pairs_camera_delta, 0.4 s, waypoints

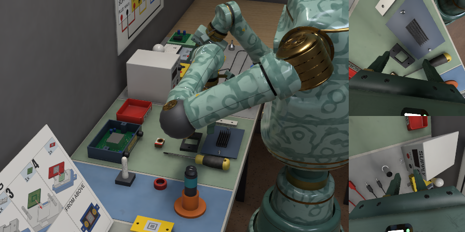R 70 -182 1741, -48 66 57, -83 -56 -4, 35. L 89 16 1541, -2 85 53, 35 50 -79, 88. Base. Camera 900, 1 -85 -52

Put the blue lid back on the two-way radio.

R: position x=+0 y=+0 z=+0 | L: position x=+56 y=+28 z=+21 rotation rx=-0.7 ry=+28.8 rz=+17.9 | base forward=+0 left=+0 turn_left=+0.0
